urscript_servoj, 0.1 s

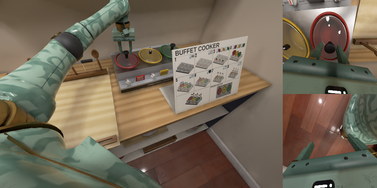R joints 29 32 -122 56 -135 22 -118, 83 -323 407, -26 0 -97, -1 100 0, 110. L joints 94 42 -63 57 124 -135 -86, 609 405 1008, 0 0 -100, -54 84 0, 44. Torso joints 278. Base. Head 30 50. Camera 157 39 1309, 56 32 -77, 50 -87 0
servoj([0.5145, 0.5595, -2.1210, 0.9794, -2.3540, 0.3869, -2.0589]) # right
rq_move(0) # right
servoj([1.6389, 0.7367, -1.1042, 0.9939, 2.1611, -2.3585, -1.4949]) # left
rq_move(152) # left
set_torso([0.278])
set_base([0.000, 0.000, 0.0000])
set_head([0.5245, 0.8731])

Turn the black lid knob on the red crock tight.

servoj([1.6813, 0.7485, -1.1938, 0.9894, 2.1858, -2.3013, -1.0490]) # left
